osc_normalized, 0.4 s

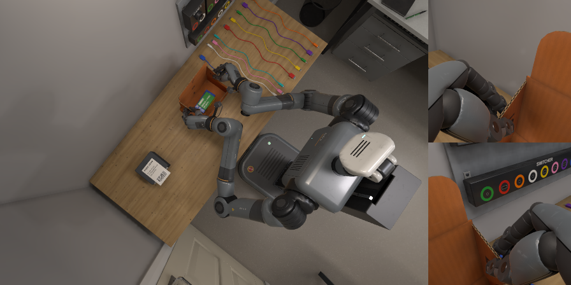R 619 -86 981, 61 35 -71, 56 -82 8, 0, tips 20 40 123, 25 60 127, 6 53 124, -12 45 120. L 619 116 979, 62 -31 -72, -52 -85 -8, 0, tips 20 -38 123, 25 -59 126, 6 -51 124, -12 -46 120. Base. Camera 394 239 2068, 5 -7 -100, -81 -59 0

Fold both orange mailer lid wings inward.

[-0.139, -0.007, -0.142, 0.009, -0.162, 0.001, 1.00, -0.011, -0.009, 0.003, 0.000, 0.000, 0.000, 0.000, 0.000, 0.000, 0.000, 0.000, 0.000, -0.143, -0.001, -0.144, 0.004, -0.168, 0.000, 1.00, -0.011, 0.000, 0.003, 0.003, 0.006, -0.002, 0.000, 0.000, 0.000, 0.000, 0.000, 0.000, 0.000, 0.000, 0.000]
